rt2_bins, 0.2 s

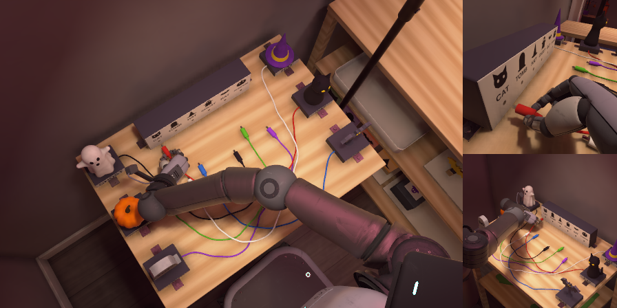R 603 21 35, 66 -6 -75, -9 -100 0, 3, tips 13 29 104, 13 50 105, 6 38 53, -9 36 47. Base. Camera 270 95 1064, 21 -19 -96, -63 -77 1

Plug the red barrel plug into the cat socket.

0 134 127 128 127 127 127 255 128 128 128 128 128 128 128 128 128 128 128 128 128 128 128
